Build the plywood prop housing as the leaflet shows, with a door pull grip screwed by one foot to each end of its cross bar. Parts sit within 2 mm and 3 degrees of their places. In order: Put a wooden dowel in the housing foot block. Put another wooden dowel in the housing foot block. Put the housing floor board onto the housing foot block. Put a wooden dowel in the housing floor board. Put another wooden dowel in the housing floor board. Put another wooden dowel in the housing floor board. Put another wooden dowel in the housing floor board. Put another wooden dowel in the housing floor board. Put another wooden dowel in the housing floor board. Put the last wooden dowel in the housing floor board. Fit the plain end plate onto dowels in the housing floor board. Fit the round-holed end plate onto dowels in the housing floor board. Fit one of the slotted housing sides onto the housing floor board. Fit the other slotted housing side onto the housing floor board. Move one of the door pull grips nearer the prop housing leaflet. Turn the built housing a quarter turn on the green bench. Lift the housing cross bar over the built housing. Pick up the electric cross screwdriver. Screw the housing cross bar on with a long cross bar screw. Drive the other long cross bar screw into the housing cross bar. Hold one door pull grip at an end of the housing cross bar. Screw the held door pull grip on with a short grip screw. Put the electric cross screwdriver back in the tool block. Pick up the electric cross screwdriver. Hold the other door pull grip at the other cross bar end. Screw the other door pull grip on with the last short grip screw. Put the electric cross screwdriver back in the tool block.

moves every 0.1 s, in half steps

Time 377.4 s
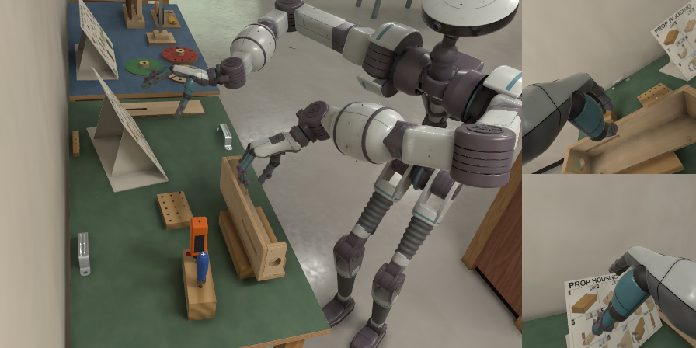C536 R442697609441571461419452533119t521486651i530624655m506629655e548651722 L521707526480598494592521532031t521468653i530417655m506417654e629623453

R464540597501530475500e514504511
R464544597501530475500e513506509
R465544599503528474500e510504506
R467544598502528472500
R469542597502530472500
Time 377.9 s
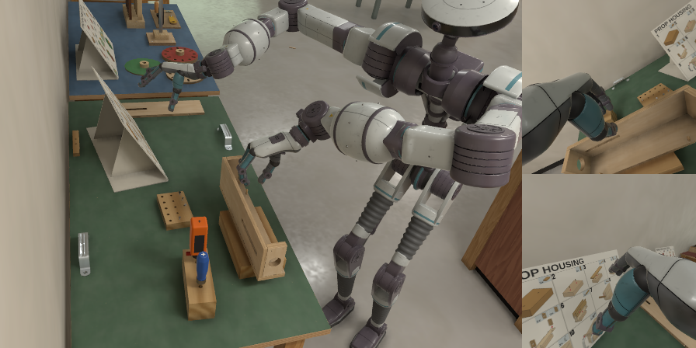C536 R434708633450582473420468551119t521486651i530624655m506629655e552651724 L521707526479598494592521531031t521468653i530417655m506417654e629623453

R472544598503530474500
R473544597503530474500
R474548599503530474500e491502495
R476548598503530474500
R477548600503530474500
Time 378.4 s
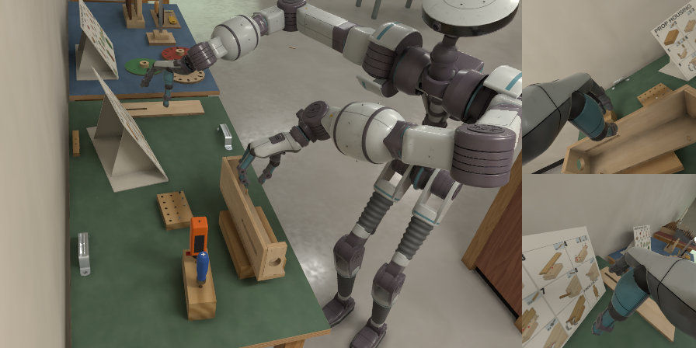C536 R427721661468594487433487573119t521486651i530624655m506629655e550651723 L521707526480598494592521532031t521468653i530417655m506417654e629623453

R479550599503530474500
R481550598503530474500
R485552598503530474500
R487554597503530474500
R489558596504530476500
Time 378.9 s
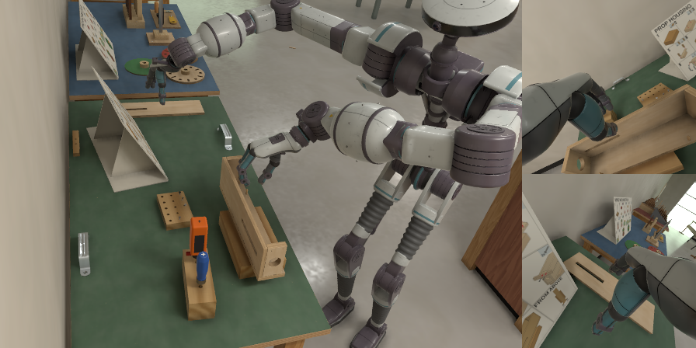C536 R424735687488599494453500588119t521486651i530624655m506629655e544649718 L521707526480598494592521532031t521468653i530417655m506417654e629623453

R490560594505530478500
R492560590506526480500
R495558573506520486500
R497552555507512492500
R500538531506506495500
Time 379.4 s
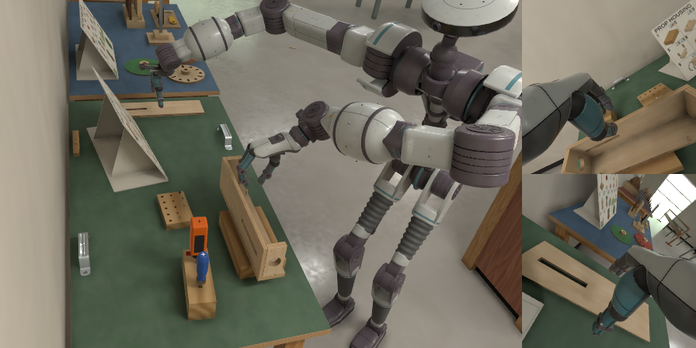C536 R423750707501600499470502595119t521486651i530624655m506629655e534649710 L521707526480598494592521532031t521468653i530417655m506417654e629623453

R501524515504504498500
R500514504
R501508502502502499500
R500504500
hold
